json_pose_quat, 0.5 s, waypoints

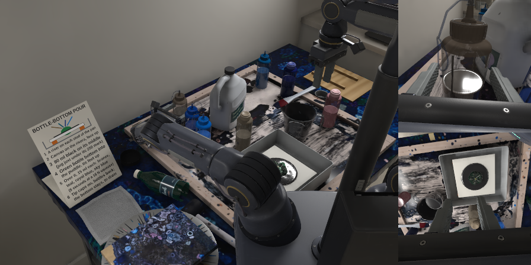R 375 -20 1221, 0 0 -100, -64 77 0, 37. L 685 414 881, 78 -62 -9, -62 -78 0, 78. Base. Camera -615 325 1854, 76 1 -64, 1 -100 0
{"right": {"position": [0.375, -0.020, 1.221], "rotation": [0.001, 0.338, -0.941, 0.002], "gripper": 0.037}, "left": {"position": [0.685, 0.414, 0.881], "rotation": [0.220, 0.696, -0.243, 0.639], "gripper": 0.078}, "base": [0.000, 0.000, 0.000]}

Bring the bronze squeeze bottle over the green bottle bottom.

{"left": {"position": [0.692, 0.408, 0.881], "rotation": [0.219, 0.697, -0.243, 0.639], "gripper": 0.072}}
